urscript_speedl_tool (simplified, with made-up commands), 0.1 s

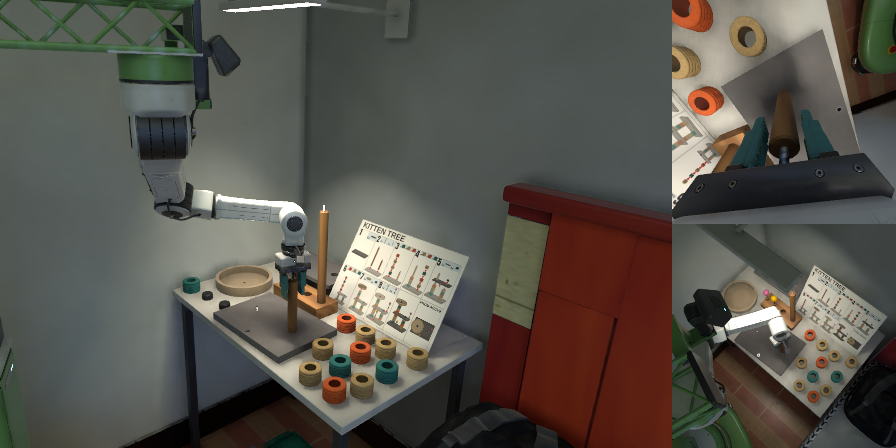R -104 657 1344, 1 100 0, -88 0 -48, 45. Base. Camera 1541, 1 31 95, 100 -4 0

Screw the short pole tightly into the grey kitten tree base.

speedl(in_tool([-0.001, -0.002, -0.005, 0.01, 0.01, -2.00]), a=5)
rq_move(134)
set_base([0.000, 0.000, 0.00])
